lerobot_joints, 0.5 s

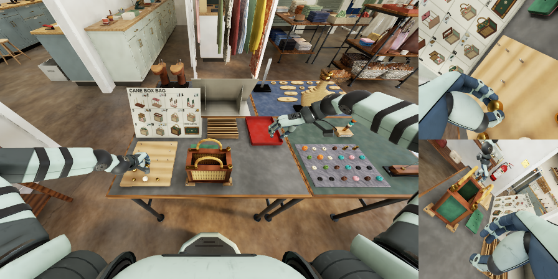R joints 130 52 37 82 29 -58 -116, 516 -284 240, 2 14 -99, 17 98 14, 28, tips 13 19 104, 20 60 106, 5 59 105, -9 34 56. L joints 123 53 18 116 18 28 -45, 477 314 56, 0 0 -100, -100 -2 0, 14, tips 13 -26 104, 19 -52 105, 5 -53 105, -8 -34 49. Torso joints 743. Base. Head 0 50. Camera 131 1 680, 64 0 -77, 0 -100 0
{"right_j1.pos": 130.2, "right_j2.pos": 52.5, "right_j3.pos": 36.8, "right_j4.pos": 82.2, "right_j5.pos": 29.3, "right_j6.pos": -57.7, "right_j7.pos": -115.9, "right_grip.pos": 35, "right_thumb_x.pos": 12.6, "right_thumb_y.pos": 19.1, "right_thumb_z.pos": 104.4, "right_index_x.pos": 19.8, "right_index_y.pos": 59.7, "right_index_z.pos": 105.6, "right_middle_x.pos": 5.1, "right_middle_y.pos": 59.5, "right_middle_z.pos": 105.1, "right_ring_x.pos": -8.6, "right_ring_y.pos": 33.9, "right_ring_z.pos": 55.5, "left_j1.pos": 123.5, "left_j2.pos": 53.4, "left_j3.pos": 18.3, "left_j4.pos": 116.1, "left_j5.pos": 18.0, "left_j6.pos": 27.6, "left_j7.pos": -45.0, "left_grip.pos": 18, "left_thumb_x.pos": 12.9, "left_thumb_y.pos": -25.5, "left_thumb_z.pos": 104.0, "left_index_x.pos": 19.5, "left_index_y.pos": -51.6, "left_index_z.pos": 105.3, "left_middle_x.pos": 5.3, "left_middle_y.pos": -53.2, "left_middle_z.pos": 105.1, "left_ring_x.pos": -8.1, "left_ring_y.pos": -33.8, "left_ring_z.pos": 49.4, "t1.pos": 743.4, "forward.pos": 0.0, "left.pos": 0.0, "turn_left.pos": 0.0, "pan.pos": -0.1, "tilt.pos": 50.4}

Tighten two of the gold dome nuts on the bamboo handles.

{"right_j1.pos": 130.3, "right_j2.pos": 55.3, "right_j3.pos": 46.3, "right_j4.pos": 111.3, "right_j5.pos": 32.2, "right_j6.pos": -7.8, "right_j7.pos": -73.7, "right_grip.pos": 34, "right_thumb_x.pos": 12.7, "right_thumb_y.pos": 19.0, "right_thumb_z.pos": 104.4, "right_index_x.pos": 19.8, "right_index_y.pos": 59.5, "right_index_z.pos": 104.7, "right_middle_x.pos": 5.0, "right_middle_y.pos": 59.7, "right_middle_z.pos": 105.2, "right_ring_x.pos": -7.8, "right_ring_y.pos": 33.9, "right_ring_z.pos": 55.7, "left_j1.pos": 132.9, "left_j2.pos": 31.7, "left_j3.pos": 31.6, "left_j4.pos": 132.4, "left_j5.pos": 42.7, "left_j6.pos": 29.5, "left_j7.pos": -2.2, "left_grip.pos": 0, "left_thumb_x.pos": 13.2, "left_thumb_y.pos": -34.9, "left_thumb_z.pos": 100.9, "left_index_x.pos": 18.6, "left_index_y.pos": -46.5, "left_index_z.pos": 103.8, "left_middle_x.pos": 5.0, "left_middle_y.pos": -47.0, "left_middle_z.pos": 103.4, "left_ring_x.pos": -8.1, "left_ring_y.pos": -34.8, "left_ring_z.pos": 47.8, "t1.pos": 744.2, "forward.pos": 0.1, "left.pos": 0.0, "turn_left.pos": 0.0, "pan.pos": 0.1, "tilt.pos": 50.4}
